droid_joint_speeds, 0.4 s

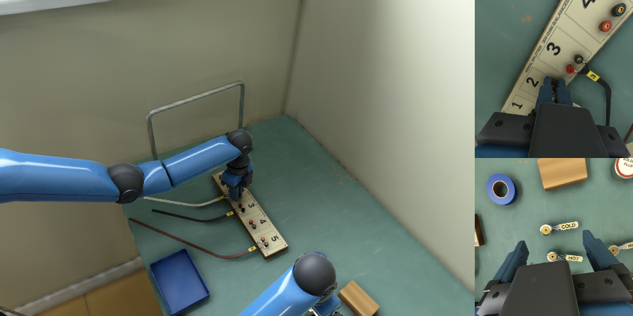R joints 8 23 102 0 -108 -2, 596 -288 94, 29 -4 -96, -10 -100 1, 94. L joints -9 49 47 0 -96 -69, 690 114 37, 0 0 -100, -98 -20 0, 11. Torso joints 609. Camera 210 -399 888, 49 52 -70, 76 -64 5

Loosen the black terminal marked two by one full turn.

[0.00, 0.00, 0.00, 0.00, 0.00, 0.00, 0.00, 0.02, 0.07, -0.13, 0.00, 0.06, 1.51, 0.78, 0.000]
